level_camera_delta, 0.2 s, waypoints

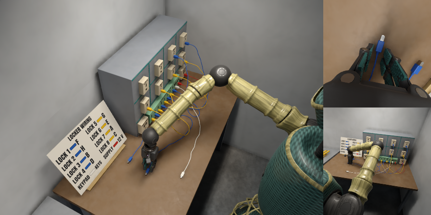R -69 1243 782, -5 99 -12, -93 -1 36, 30. Base. Camera 1265, 0 71 71, 100 0 0

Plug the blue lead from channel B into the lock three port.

R500500500500500500470 B500500500
